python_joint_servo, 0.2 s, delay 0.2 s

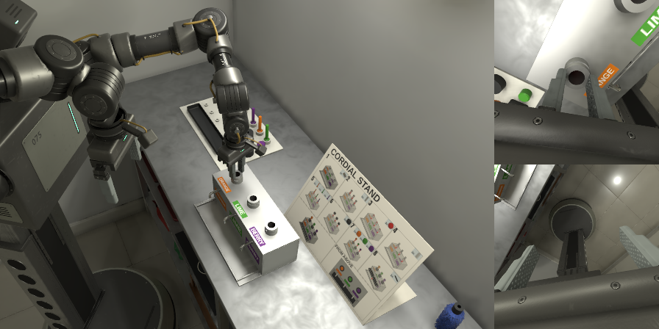R joints 162 17 -125 116 -48 57 -171, 381 -140 510, 0 0 -100, 0 -100 0, 110. L joints 100 31 -113 103 -70 4 130, 520 237 159, 0 0 -100, -51 -86 0, 28. Torso joints 848. Base. Camera 752 -681 1171, -15 68 -72, 98 21 0
right.servo_j([2.830, 0.294, -2.188, 2.033, -0.845, 0.991, -2.979])
right.gripper.move(0.110)
left.servo_j([1.746, 0.536, -1.980, 1.791, -1.229, 0.076, 2.270])
left.gripper.move(0.028)
torso.move(0.848)
base.move(0.000, 0.000, 0.000)

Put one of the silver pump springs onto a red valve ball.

right.servo_j([2.831, 0.295, -2.187, 2.034, -0.845, 0.991, -2.979])
left.servo_j([1.770, 0.547, -1.970, 1.804, -1.247, 0.095, 2.275])
left.gripper.move(0.032)
